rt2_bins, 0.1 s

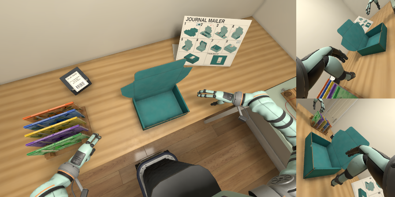R 429 -272 192, 31 29 -91, 64 64 42, 81, tips 12 -10 103, 18 88 105, 4 89 105. L 430 271 191, 30 -30 -91, -64 64 -42, 44, tips 12 -11 104, 18 -68 105, 4 -68 105. Base. Camera 343 131 774, 31 -22 -93, -39 -92 9

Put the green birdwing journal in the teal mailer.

0 128 128 128 128 128 128 0 128 128 128 128 128 128 128 128 128 128 128 128 127 128 128 117 128 128 128 128 128 128 128 128 128 128 148 127
